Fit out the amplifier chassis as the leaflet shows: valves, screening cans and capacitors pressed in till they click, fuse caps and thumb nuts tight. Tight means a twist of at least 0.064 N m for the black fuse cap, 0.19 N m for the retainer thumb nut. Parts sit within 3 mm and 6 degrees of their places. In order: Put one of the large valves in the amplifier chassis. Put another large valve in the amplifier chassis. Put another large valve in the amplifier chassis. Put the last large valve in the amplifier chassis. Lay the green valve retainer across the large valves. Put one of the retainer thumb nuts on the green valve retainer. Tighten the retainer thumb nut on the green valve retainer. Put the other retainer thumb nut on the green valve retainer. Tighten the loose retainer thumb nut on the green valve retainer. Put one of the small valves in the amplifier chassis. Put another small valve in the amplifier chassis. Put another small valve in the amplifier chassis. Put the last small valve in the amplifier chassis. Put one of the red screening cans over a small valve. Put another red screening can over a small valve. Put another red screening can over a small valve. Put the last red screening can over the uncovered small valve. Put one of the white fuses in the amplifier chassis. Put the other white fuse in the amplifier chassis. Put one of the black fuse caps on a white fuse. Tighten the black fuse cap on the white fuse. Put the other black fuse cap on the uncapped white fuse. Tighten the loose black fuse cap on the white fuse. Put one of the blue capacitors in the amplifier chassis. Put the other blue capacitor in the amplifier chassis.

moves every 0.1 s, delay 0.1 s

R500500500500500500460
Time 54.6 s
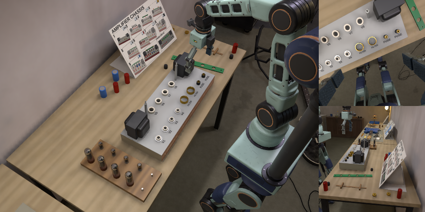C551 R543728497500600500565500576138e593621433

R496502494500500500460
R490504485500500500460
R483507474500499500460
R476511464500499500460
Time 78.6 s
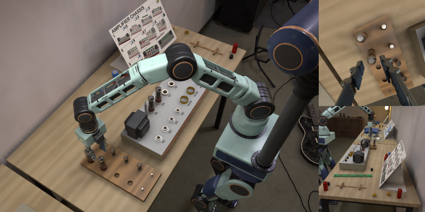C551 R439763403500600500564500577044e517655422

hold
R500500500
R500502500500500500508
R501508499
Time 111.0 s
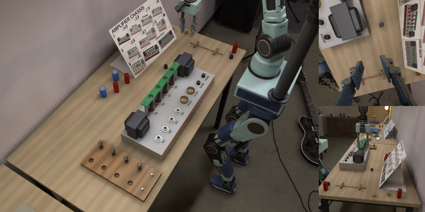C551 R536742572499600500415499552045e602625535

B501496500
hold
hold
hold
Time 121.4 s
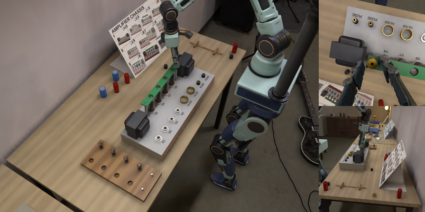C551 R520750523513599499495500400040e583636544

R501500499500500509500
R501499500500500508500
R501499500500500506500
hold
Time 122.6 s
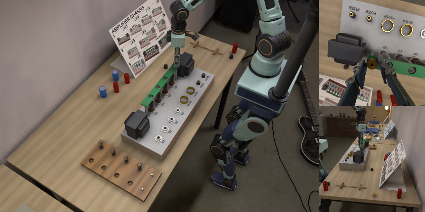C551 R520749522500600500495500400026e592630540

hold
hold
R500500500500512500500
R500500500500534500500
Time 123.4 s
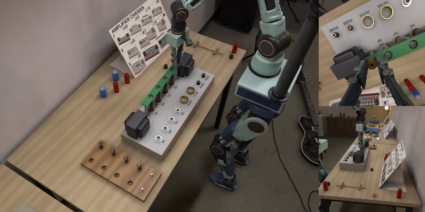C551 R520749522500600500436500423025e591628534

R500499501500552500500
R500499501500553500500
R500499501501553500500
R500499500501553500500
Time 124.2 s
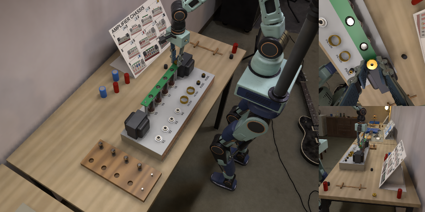C551 R520750523500600500426500567025e590626523

R501499500500553500500
R501498499500553500500
R501498499500552500500
R501498499500552500500
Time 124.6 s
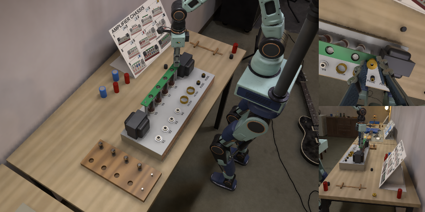C551 R520750523500600500498500600025e590625520

R501498498500553500500
R501498498500554500500
R501498498500552500500
R501498497500552500500
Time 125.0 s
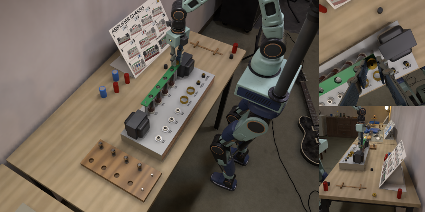C551 R520750523500600500578500563025e590625516

R500498497500552500500
R500498497500553500500
R500498497500553500500
R499498497500553500500
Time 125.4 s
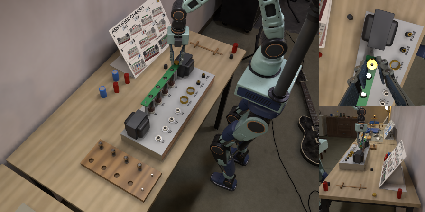C551 R520750523500600500599500487025e589625513

R499498497499552500500
R499498497499552500500
R499498497500553500500
R498498497500553500500
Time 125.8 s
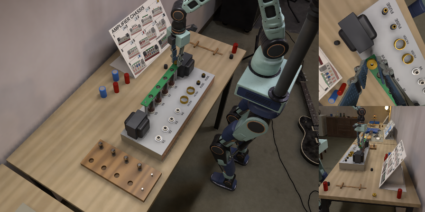C551 R521750523500600501560500420025e589625510

R498498497499545500500
R498498497499532500500
R498498497500522500500
R498498497500519500500
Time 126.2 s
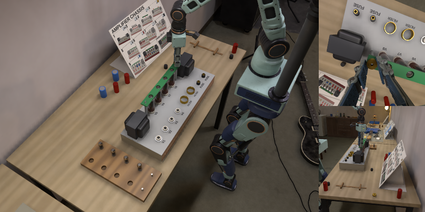C551 R521750523500600501503501400025e588625507

R498499497499519500500e498502485
R498499497499517501500e496504473
R498498497500510501500
hold
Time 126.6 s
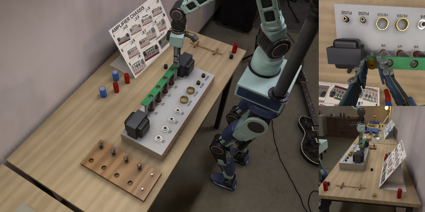C551 R521750523500600501477501403025e587626501

hold
R498498497499499501521
hold
hold
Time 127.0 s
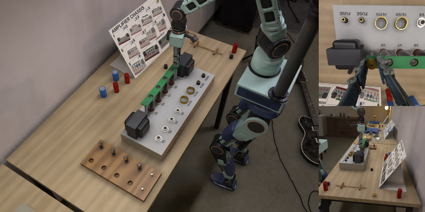C551 R521750523500600500475500403026e587626500

hold
hold
hold
R500500500500495500500
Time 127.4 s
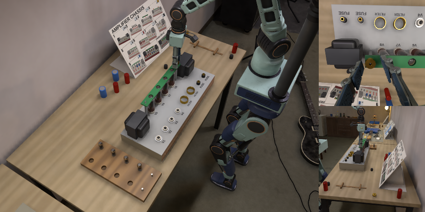C551 R520750523499600500476500403046e587626500

R500500500500476500500
R500500500501457500500
R500500501501450500500
R500500500500449500500
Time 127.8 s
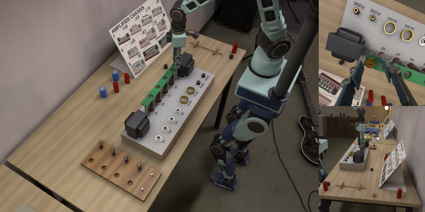C551 R520750523500600500511500401046e588626501

R500500500500448500500
R500500501500448501500
R500500501500448500500
R500500500500448500500
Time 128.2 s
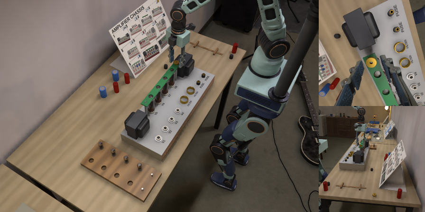C551 R520750523500600500578501438046e588625505

R500500500500448500500
R501500500500449500500
R501500500500449500500
R500500500500448500500
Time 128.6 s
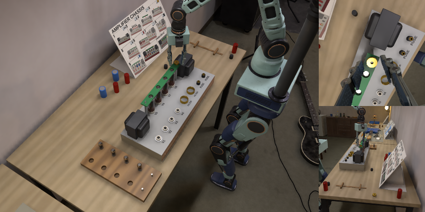C551 R520750523500600500598500522046e589625508

R500500500500449500500
R500500501500449500500
R500500501500448500500
R500500500500448500500
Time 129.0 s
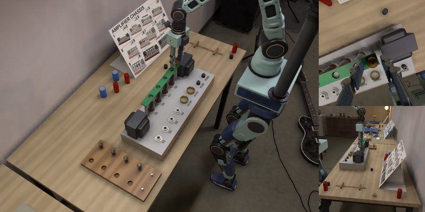C551 R520750523500600500553500585046e589625511

R500500500500449500500
R500500500500448500500
R500500500500448500500
R500500500500448500500
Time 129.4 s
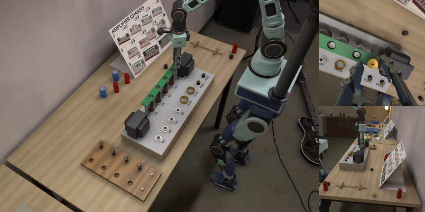C551 R520750523499600500486500599046e590625515

R500500501500449499500
R500500500500449499500
R500500500500449500500
R501500500500449501500
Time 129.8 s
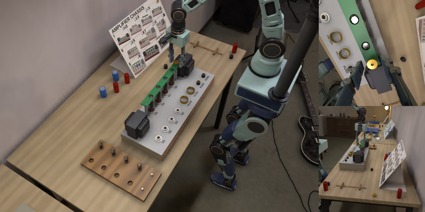C551 R520750522500600500414500552046e590625518

R500500501500448500500
R500500501500449500500
R500501500500448500500
R500500500500448500500
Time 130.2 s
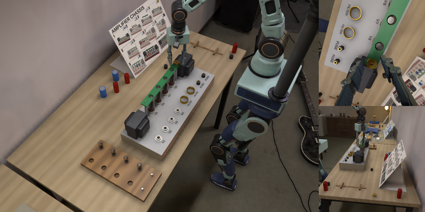C551 R520750523500600500403500475046e591625521

R500500500500449500500
R500500500500449500500
R501501500500449499500
R500500501500451499500
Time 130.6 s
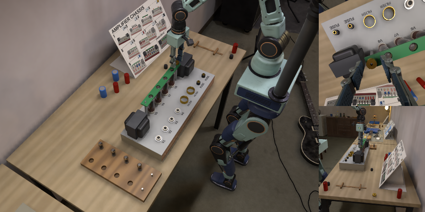C551 R520750522500600500449500414046e591626525

R500500501500461500500
R501501500500471500500
R501502500500475499500e500508526
R501501500500477499500e500515546
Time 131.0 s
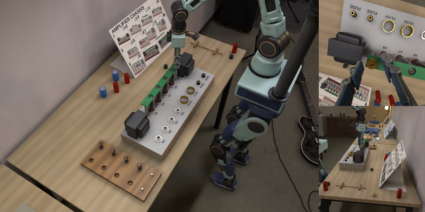C551 R521750522500600501503501400046e591627529

R499500502500485500500e502513537
hold
R499500498499499500500
hold
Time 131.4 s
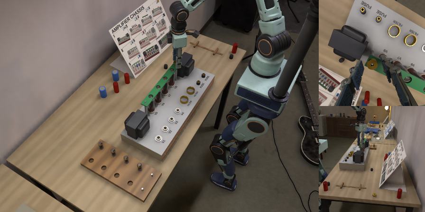C551 R520750523500600501521501402046e591631542

hold
R500500500500500500468
hold
hold
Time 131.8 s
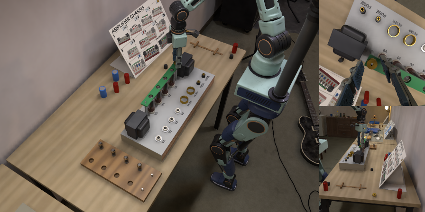C551 R520750523500600500522500402040e591631542

hold
hold
hold
R500500500500502500500
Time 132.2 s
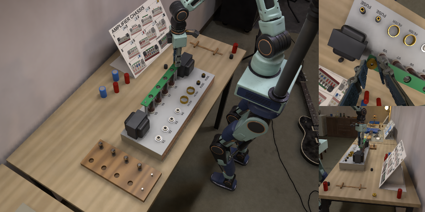C551 R520750523500600500521500402025e591631542

R500500500501519500500e500500501
R500500500501540500500
R500500500500551501500
R500499500501554501500
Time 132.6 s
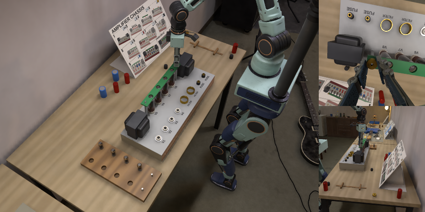C551 R520750522500600500481500402025e591631541

R500499501501554500500
R500499501501554500500
R500499501501554501500
R500499501501554501500
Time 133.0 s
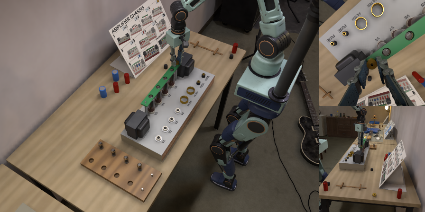C551 R520750522500600500421500439025e591628534

R500499501501554500500
R501499501501554500500
R501498501501554500500
R501498501500554500500
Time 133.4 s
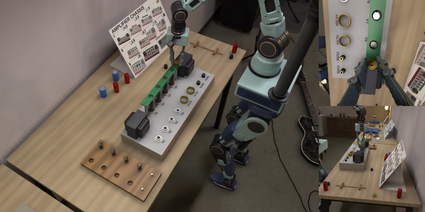C551 R520750523500600500404500527025e591627527

R501498501500554500500
R501498501501554500500
R501498501501554500500
R501498501501554500500
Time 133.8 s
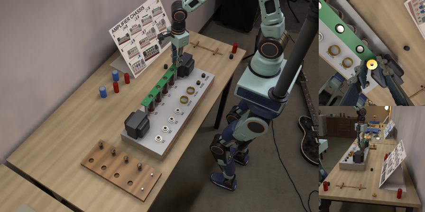C551 R520750523500600500455500589025e590626523

R501498501501554500500
R502498501500554500500
R502498500500554500500
R501498500500554500500
